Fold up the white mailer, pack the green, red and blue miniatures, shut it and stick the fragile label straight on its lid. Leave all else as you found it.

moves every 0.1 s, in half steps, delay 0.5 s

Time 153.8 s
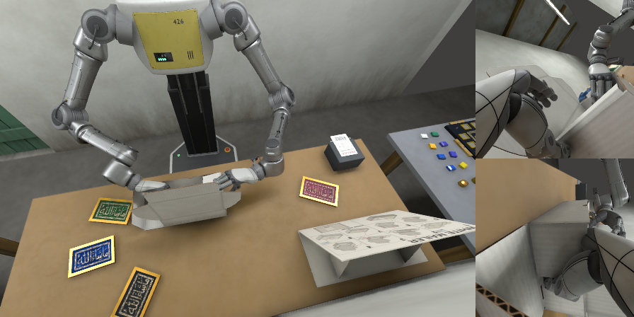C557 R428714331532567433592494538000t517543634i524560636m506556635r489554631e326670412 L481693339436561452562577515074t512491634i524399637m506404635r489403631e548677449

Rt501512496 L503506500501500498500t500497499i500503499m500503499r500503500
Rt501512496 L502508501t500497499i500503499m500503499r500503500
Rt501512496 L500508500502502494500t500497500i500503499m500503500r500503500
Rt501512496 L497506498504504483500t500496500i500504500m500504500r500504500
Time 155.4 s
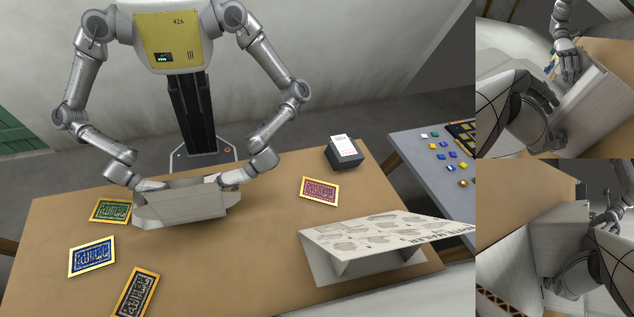C557 R428714331532567433592494538000t517543634i524560636m506556635r489554631e326670412 L482701339472586458591538518042t514475633i524414635m506420635r489419632e559663439

Rt501508498i500494498m500498499 L498514503480498473500t500492499i500506500m500504500r500503500
Rt500502500i500498500m500499500 L500514500477496481500t500491498i500505499m500504499r500503500
R497522508494502498500t500499500i500501500m500501500r500501500 L502514501473496490500t500490498i500506499m500504499r500503500
R494514515497508498500 L504514501470496494500t500490497i500506499m500504499r500503500
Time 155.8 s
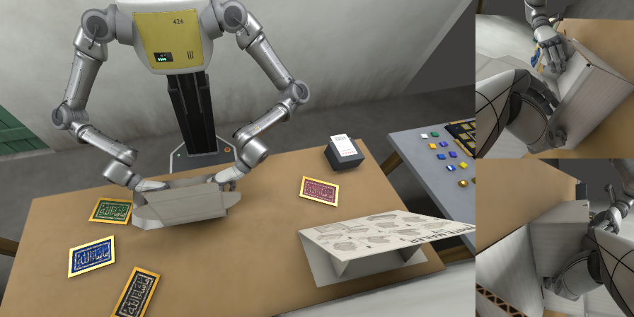C557 R428714331532567433592494538000t517543634i524560636m506556635r489554631e326670413 L482704339492586449597519516035t515472633i524417635m506423635r488422632e558664439

R491504523500514500500i500502500m500501500r500502500 L504514501472496495500t499491498i500506500m500504500r500503500
R490494527502518501500t500500499i500502500m500502500r500502500 L506512502472496495500t499491498i500506499m500504500
R491484526503518502500t500497500i500504500m500504500r500504500 L505512503472496495500t498492498i500505499m500505499r500503500
R501476520510512503500t499492500i500507500m500509500r500509500 Lt498491497i499506498m500507498r500503500
